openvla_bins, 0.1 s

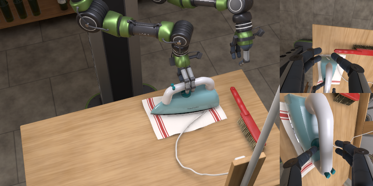R 185 -23 1493, 22 93 29, 24 24 -94, 46, tips 0 -32 146, 12 31 147, -12 31 147. L 393 -135 1497, 5 61 79, 28 75 -60, 24, tips 0 21 146, 12 -20 147, -12 -20 147. Camera 1299, -5 -61 -79

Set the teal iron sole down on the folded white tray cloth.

127 121 125 128 128 128 115 128 126 128 128 130 128 128 130 128 128 128 128 128 128 128 48 128 128 128 128 128 128 128 128 128
